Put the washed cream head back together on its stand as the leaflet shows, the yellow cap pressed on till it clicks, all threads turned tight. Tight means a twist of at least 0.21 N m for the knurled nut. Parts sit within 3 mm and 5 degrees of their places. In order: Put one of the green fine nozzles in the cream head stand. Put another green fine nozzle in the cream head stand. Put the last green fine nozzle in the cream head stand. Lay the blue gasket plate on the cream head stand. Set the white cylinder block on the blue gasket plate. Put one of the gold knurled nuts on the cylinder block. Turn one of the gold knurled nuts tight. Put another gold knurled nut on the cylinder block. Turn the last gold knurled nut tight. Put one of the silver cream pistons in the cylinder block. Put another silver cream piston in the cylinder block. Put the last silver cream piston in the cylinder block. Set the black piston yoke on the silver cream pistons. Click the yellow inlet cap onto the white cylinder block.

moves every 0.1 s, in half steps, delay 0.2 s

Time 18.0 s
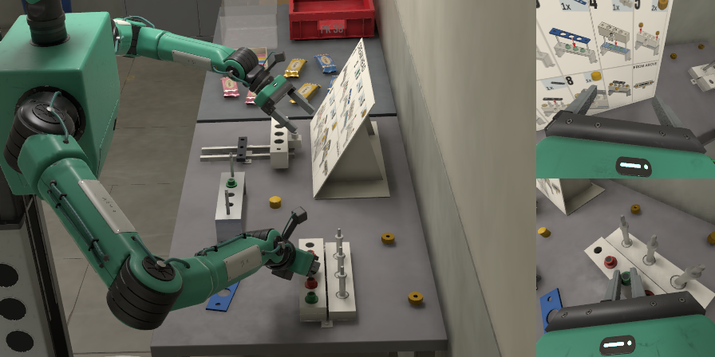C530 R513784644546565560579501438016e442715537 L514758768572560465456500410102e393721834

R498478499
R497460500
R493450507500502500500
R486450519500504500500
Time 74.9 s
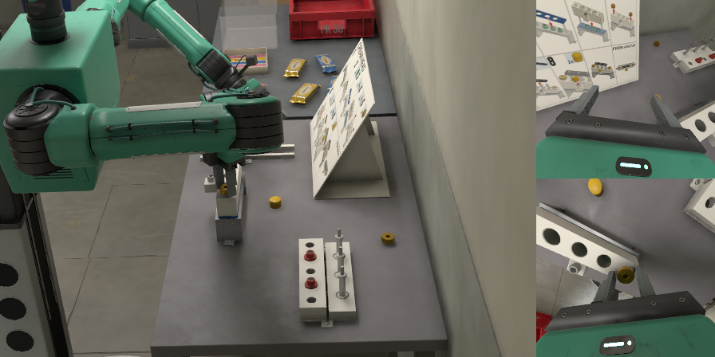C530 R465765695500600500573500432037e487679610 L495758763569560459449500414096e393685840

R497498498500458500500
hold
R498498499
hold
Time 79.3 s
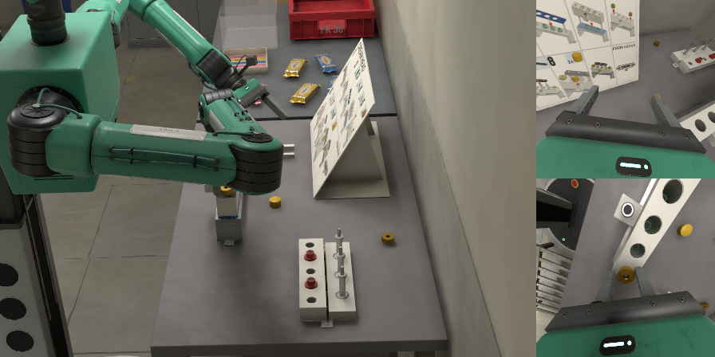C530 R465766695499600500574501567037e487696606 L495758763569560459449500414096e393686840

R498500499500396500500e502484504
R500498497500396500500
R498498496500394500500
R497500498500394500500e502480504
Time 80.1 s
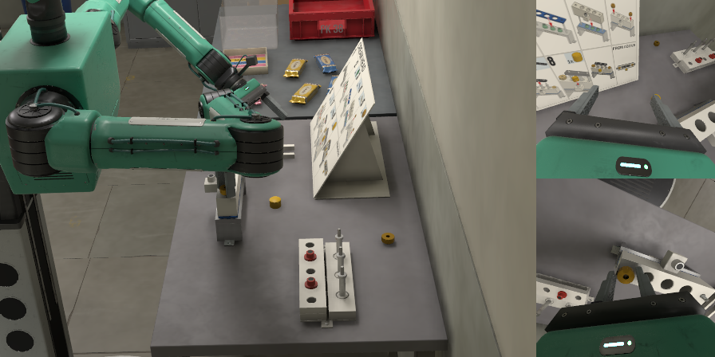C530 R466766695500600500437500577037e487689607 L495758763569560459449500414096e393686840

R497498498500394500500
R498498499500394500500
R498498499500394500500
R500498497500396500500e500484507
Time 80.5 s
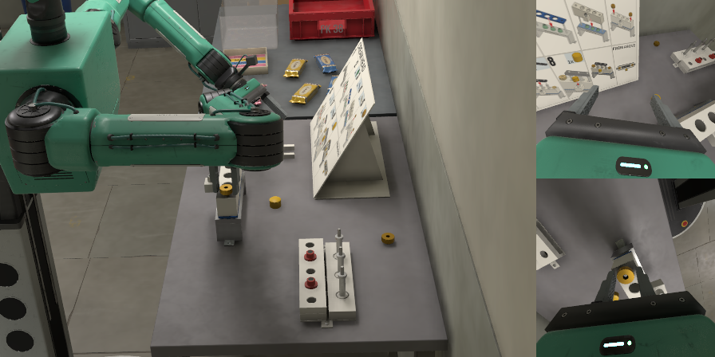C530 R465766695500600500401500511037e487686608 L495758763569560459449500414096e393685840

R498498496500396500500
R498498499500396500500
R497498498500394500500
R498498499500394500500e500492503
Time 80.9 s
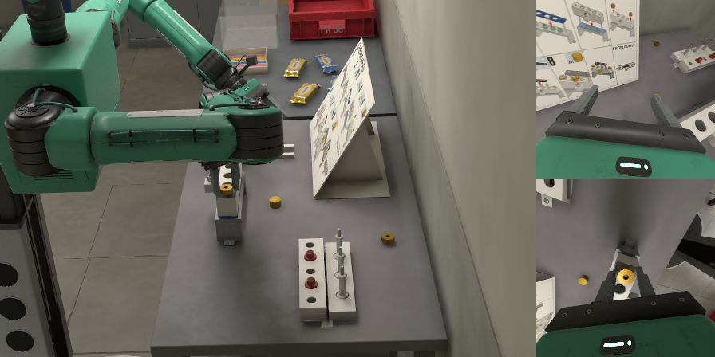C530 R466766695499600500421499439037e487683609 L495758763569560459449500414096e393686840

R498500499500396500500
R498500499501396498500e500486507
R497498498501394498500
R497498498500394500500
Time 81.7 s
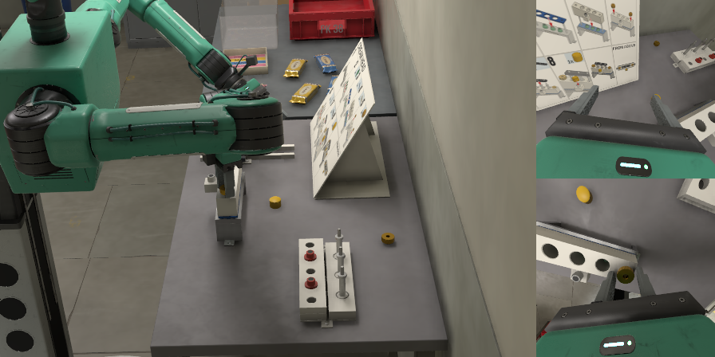C530 R466766695500600500559500420037e487679610 L495758763569560459449500414096e393685840

R498498499500402500500
R497498498500438500500
R497498498500476500500
hold
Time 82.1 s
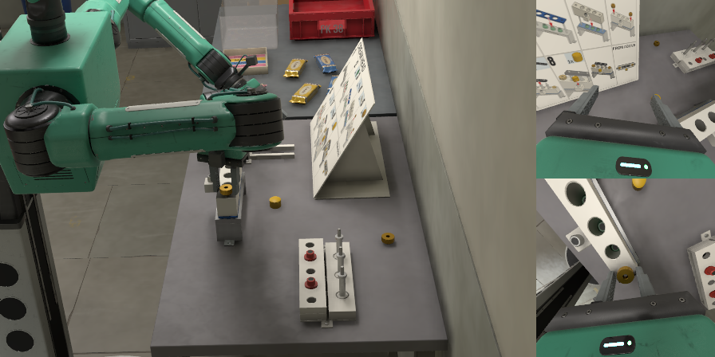C530 R466766695500600500596500472037e487678611 L495758763569560459449500414096e393686840

hold
R500500497500502500484
hold
hold
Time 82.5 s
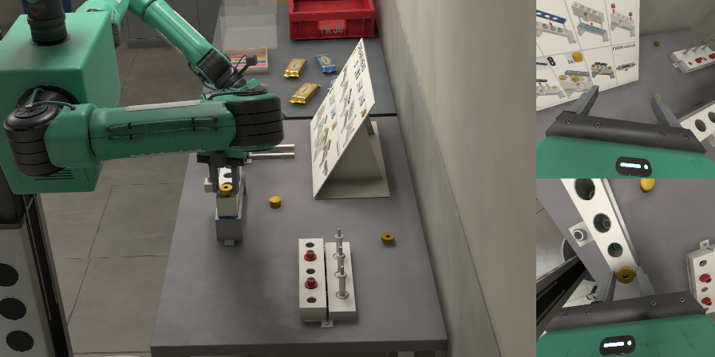C530 R466766695500600500597500474028e487678611 L495758763569560459449500414096e393686840

hold
R498500499500508500500
R498500499500542500490
R498500499500582500500e501500498
R498500499501602498500
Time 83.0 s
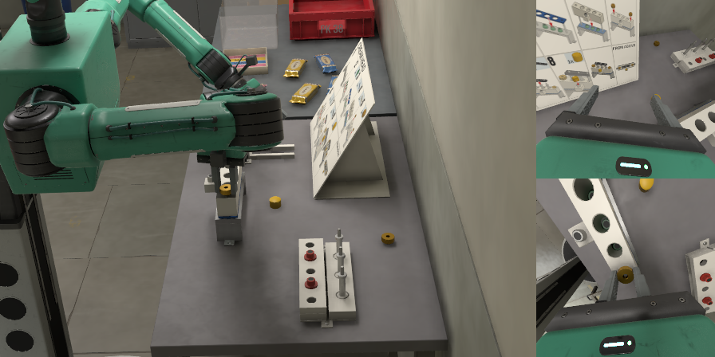C530 R466766695500600500595500468028e487678611 L495758763569560459449500414096e393686840

R498500499501604498500
R498500499500606500500
R498500499500606500500e501512496
R498500499501606498500
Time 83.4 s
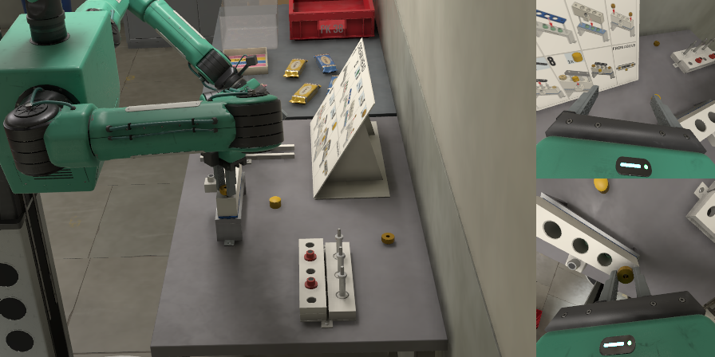C530 R465766695500600500550500413028e487680610 L495758763569560459449500414096e393685840

R498500499501606498500e500508500
R500500497500606500500
R500500497500604500500
R500500497500604500500e501508496
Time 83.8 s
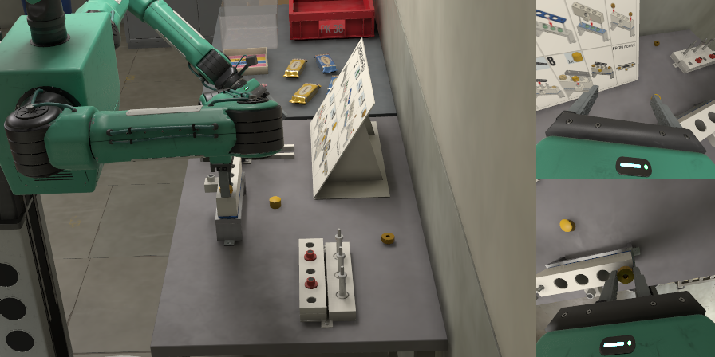C530 R465766695500600500475500403028e487682610 L495758763569560459449500414096e393686840

R500500497500604500500
R500500497500606500500
R500500497500606500500
R500500497500604500500e500510500
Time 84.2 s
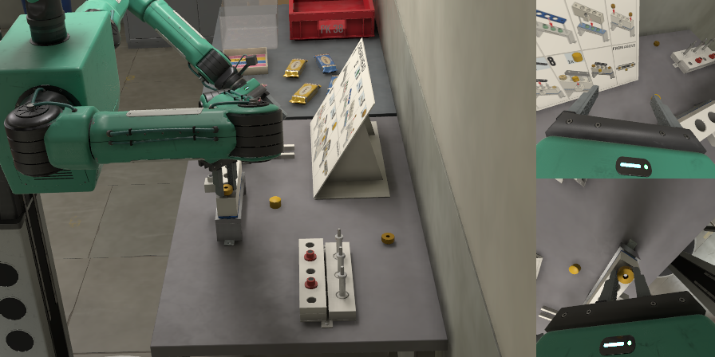C530 R466766695499600500414499448028e487684609 L495758763569560459449500414096e393686840

R500500497500604500500
R500500497500606500500
R500500497500606500500
R500500497500604500500e500512497
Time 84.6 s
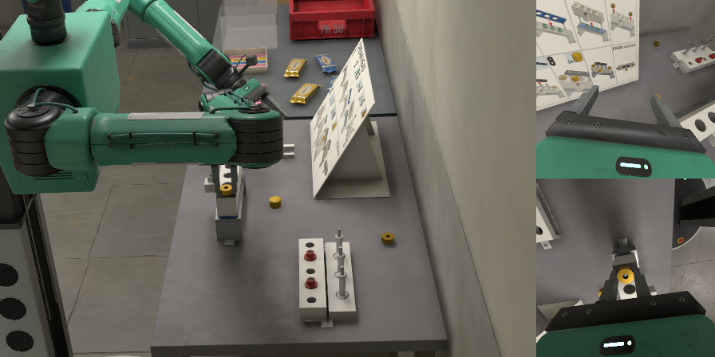C530 R466766695499600500403499523028e487687608 L495758763569560459449500414096e393686840

R500500497500606500500
R500500497500606500500
R500500497500606500500e498518499
R500500497500604500500
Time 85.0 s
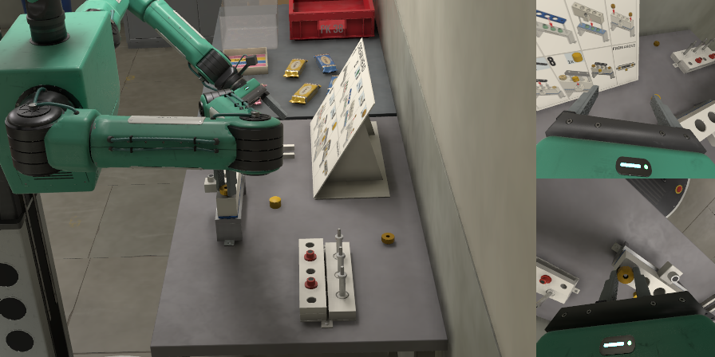C530 R466766695499600500447499584028e487690607 L495758763569560459449500414096e393685840

R498500496500606500500
R498500496500606500500e498516499
R498500496500604500500
R497500498500604500500
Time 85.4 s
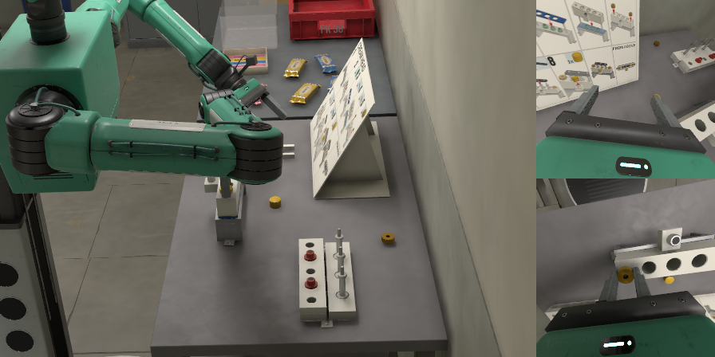C530 R466766695500600500520500598028e487693606 L495758763569560459449500414096e393685840

R498500499500598500500e499514502
R498500499500562500500
R498500499500524500500
hold
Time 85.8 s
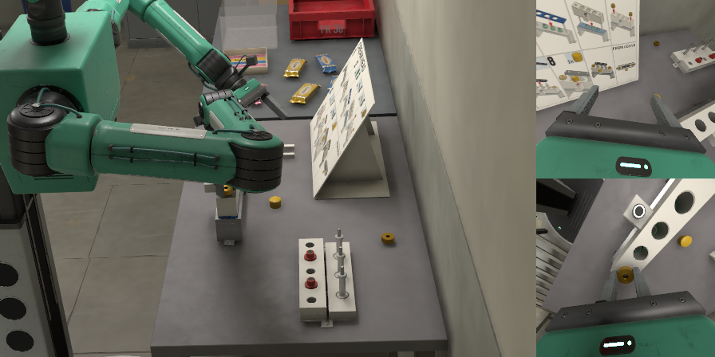C530 R466766695500600500580500561028e487696606 L495758763569560459449500414096e393686840

hold
R498500499500500500510
R498500499500500500509
hold
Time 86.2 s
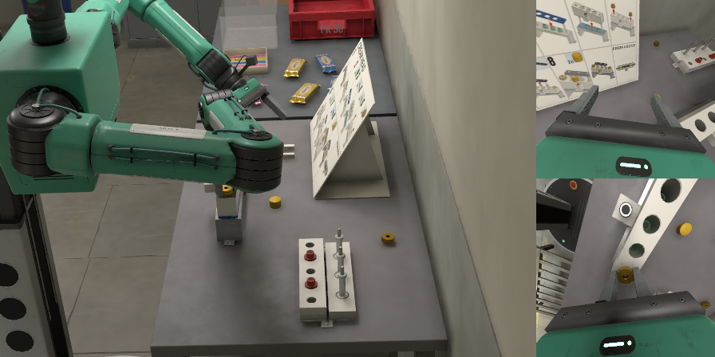C530 R466766695500600500582500557028e486696606 L495758763569560459449500414096e393686840

R497498498
R497498498500492500500
R498498496500458500500
R500498497500418500500
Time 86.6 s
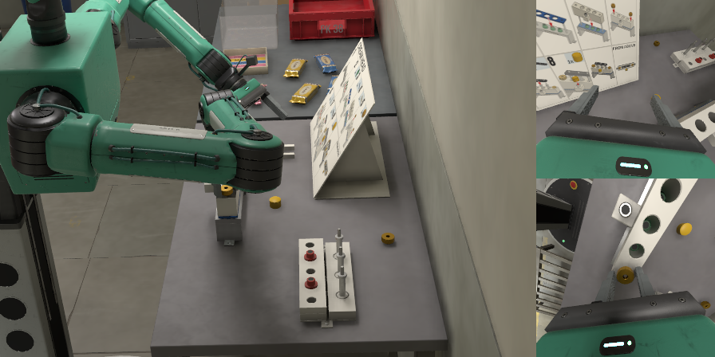C530 R466766695500600500581500558037e486696606 L495758763569560459449500414096e393686840

R498498499500398500500
R498498499500394500500e503478507
R498498499500394500500
R497498498500396500500
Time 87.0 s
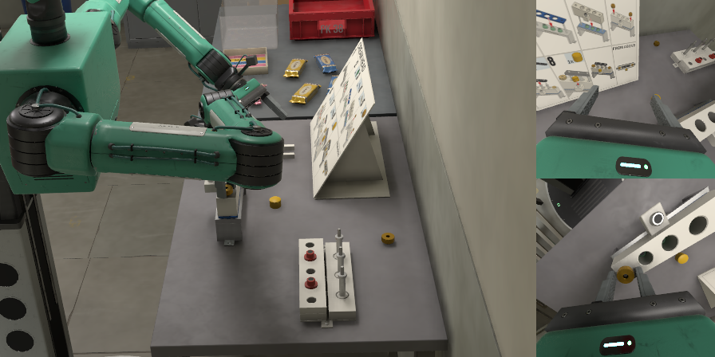C530 R466766695499600500527500596037e487693606 L495758763569560459449500414096e393686840

R497500498500396500500
R498498499500396500500e501482508
R498498499500394500500
R498498499500394500500
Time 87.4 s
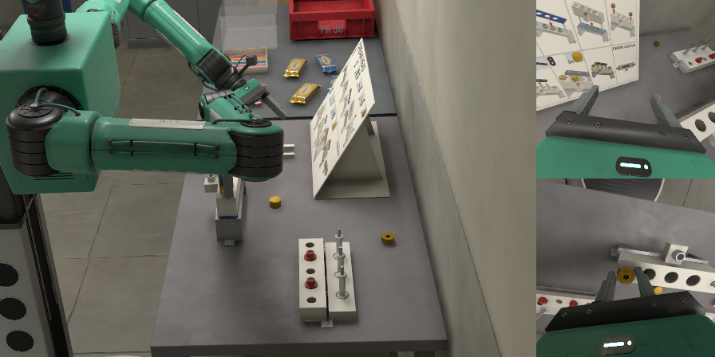C530 R466766695499600500453500588037e487689607 L495758763569560459449500414096e393686840

R497498498500394500500
R498498496500396500500e501482506
R497498498500396500500
R498498499501394498500
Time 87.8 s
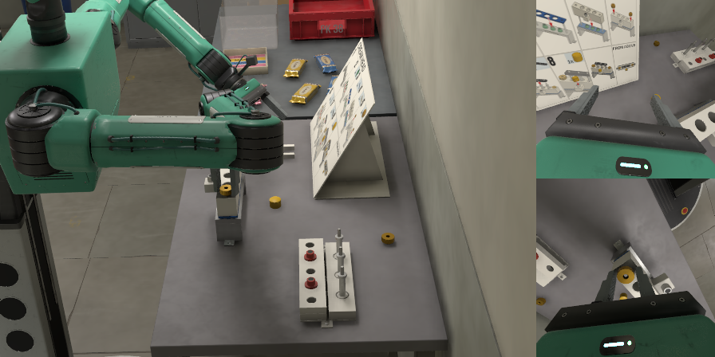C530 R466766695499600500405499530037e487686608 L495758763569560459449500414096e393686840

R498498499500394500500
R500498497500394500500e500486507
R498498499500396500500
R498498499500396500500
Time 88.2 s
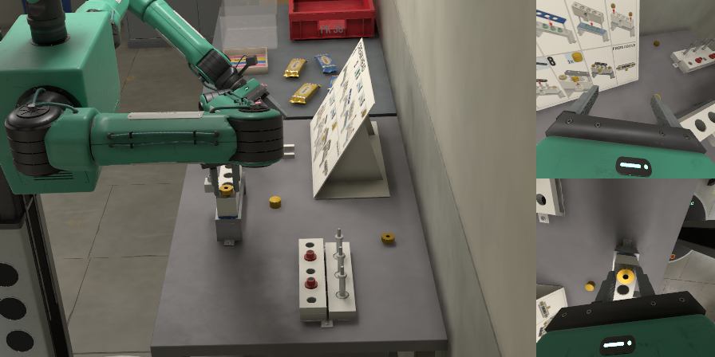C530 R466766695499600500411499454037e487684609 L495758763569560459449500414096e393686840

R497500498500394500500
R497500498500394500500e500490503
R497498498500396500500
R498498499501394498500
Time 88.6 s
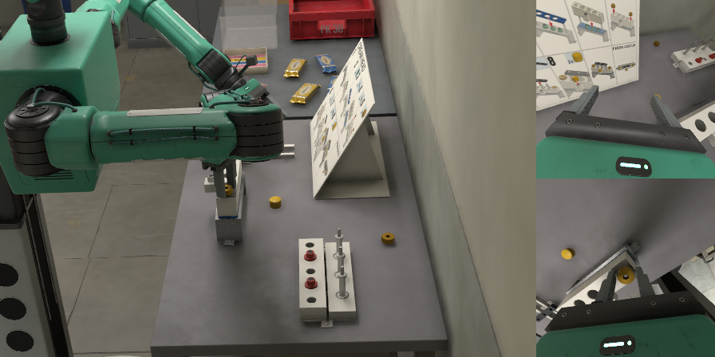C530 R466766695499600500468499405037e487682610 L495758763569560459449500414096e393686840

R498498499501394498500e499488504
R500498497500394500500
R498498499500396500500
R498498499500396500500
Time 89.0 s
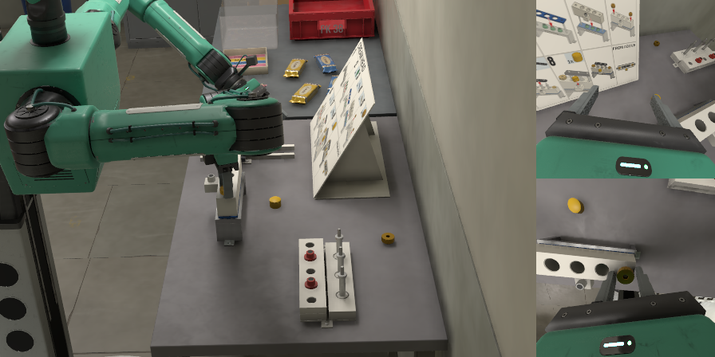C530 R466766695500600500543500410037e487679610 L495758763569560459449500414096e393686840

R497498498500394500500e500488503
R498498496500402500500
R500498497500438500500
R498500499
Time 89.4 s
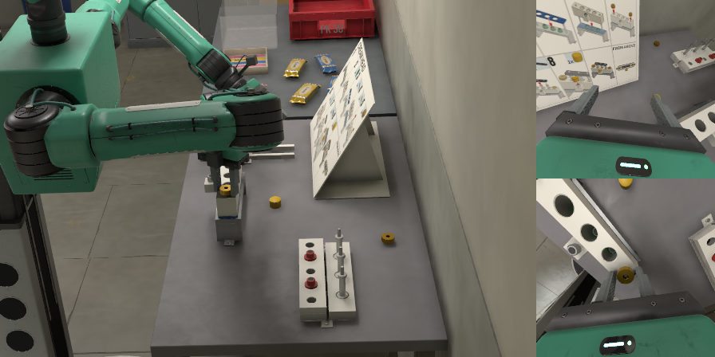C530 R466766695500600500593500464037e487677611 L495758763569560459449500414096e393685840

hold
hold
R497498498500500500485
hold
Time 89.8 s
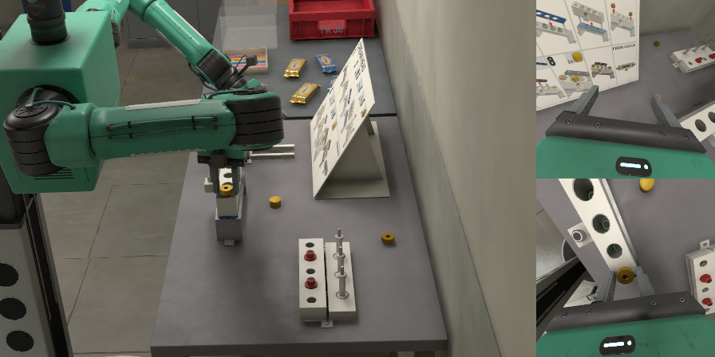C530 R466766695500600500596500473037e487678611 L495758763569560459449500414096e393685840

hold
hold
R500498497500508500500
R500498497500542500490
R500498497500580500500
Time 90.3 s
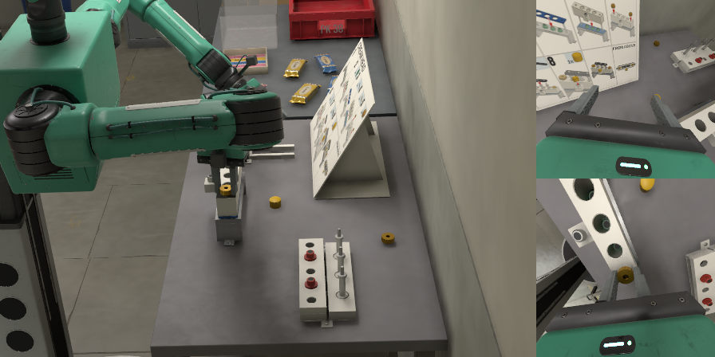C530 R466766695499600500596500473028e487678611 L495758763569560459449500414096e393685840

R500498497500600500500e501506496
R500498497500604500500
R500498497500604500500
R500498497500604500500e500504500
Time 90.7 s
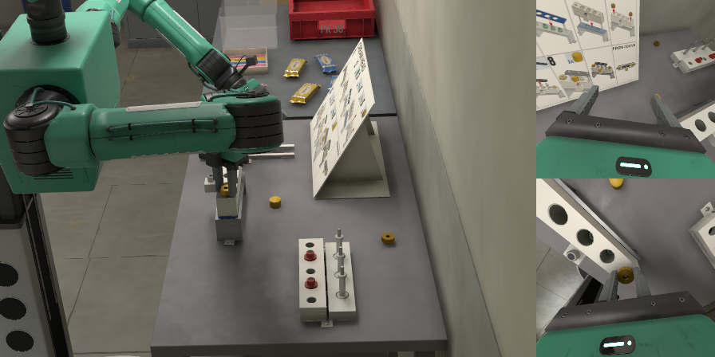C530 R466766695499600500566500425028e487679610 L495758763569560459449500414096e393686840

R500498497500604500500
R498498496500604500500
R498498496500602500500
R498498496500604500500
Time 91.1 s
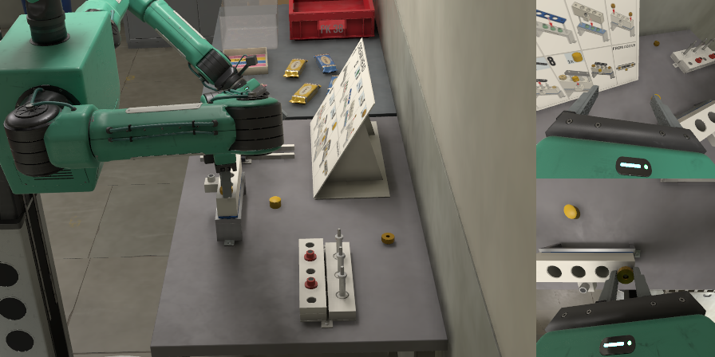C530 R466766695499600500496500400028e487681610 L495758763569560459449500414096e393686840

R498498496500604500500e500504500
R498498496500604500500
R498498496500604500500
R498498496500604500500
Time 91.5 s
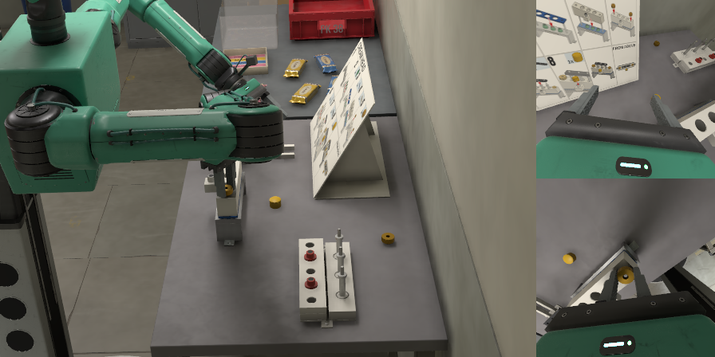C530 R466766695499600500428500431028e487683609 L495758763569560459449500414096e393685840

R497498498500604500500e500510500
R497498498500602500500
R497498498500604500500
R497498498500604500500
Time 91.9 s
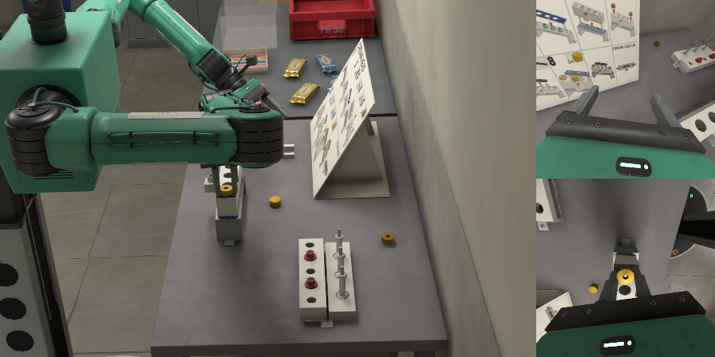C530 R466766695499600500400499499028e487685608 L495758763569560459449500414096e393685840

R497498498500604500500e500510500
R498498499500604500500
R498498499500604500500
R498498499500600500500
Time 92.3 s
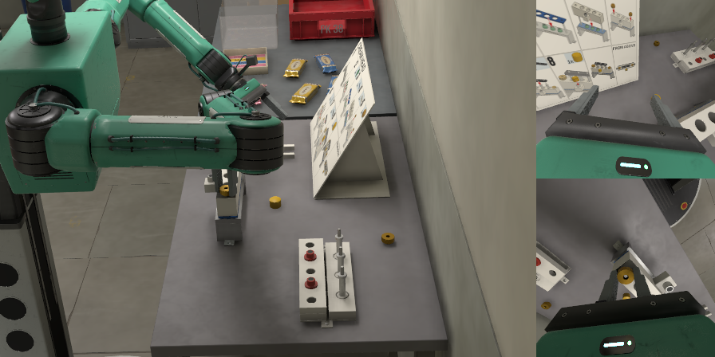C530 R465766695500600500427500568028e487688608 L495758763569560459449500414096e393686840

R498498499500564500500
R498500499500524500500
hold
hold
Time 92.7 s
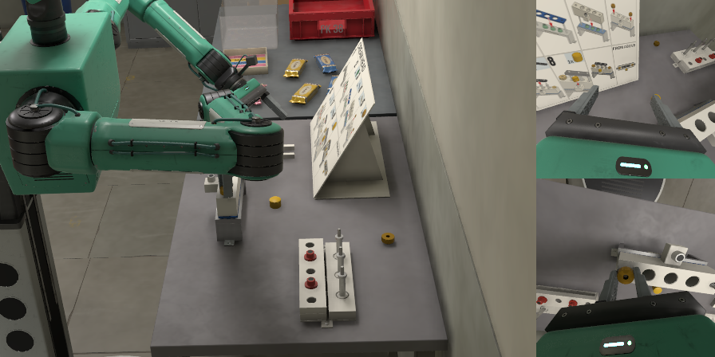C530 R465766695499600500472500596028e487691607 L495758763569560459449500414096e393686840

R498500499500504500514 L504492481505504504460
L511486461507510507460
L521494434509516514460
L529506415512520518500e585574485
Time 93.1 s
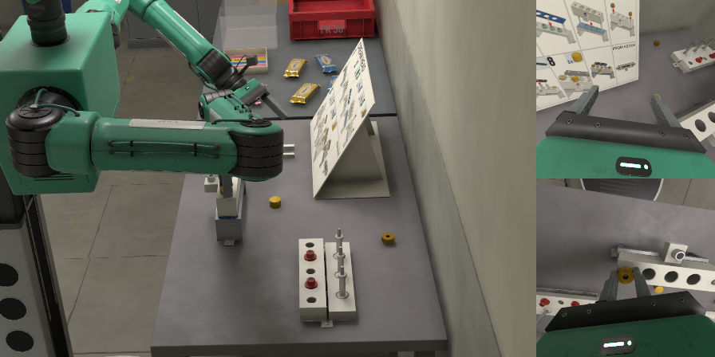C530 R465766695499600500473500596032e487691607 L495757762568561459448500415096e394687840

R500498497 L534514401513524519500
R498494496 L538516399517526517460
R498478496502494501500 L538522402519524518480
R499462492500486503500 L543522403519524518500
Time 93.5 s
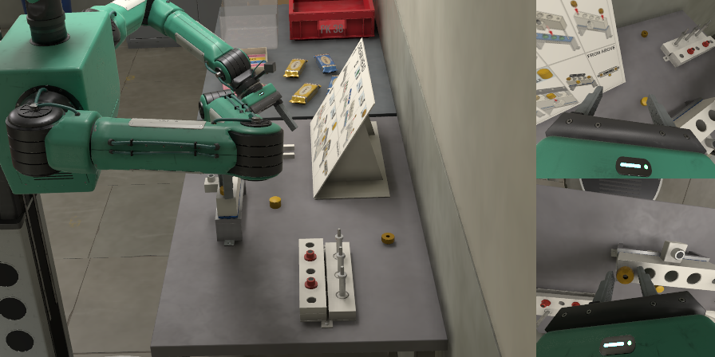C530 R466766695499600499475500597042e487691607 L503759743552573455435500424059e417705834

R509462474497466508500 L546524405520524517500e629548420
R517472456493446513500 L550526410519524514500
R524482443491434516500 L556526415519524514500
R524490439489430515500e496484468 L558526419521524515500
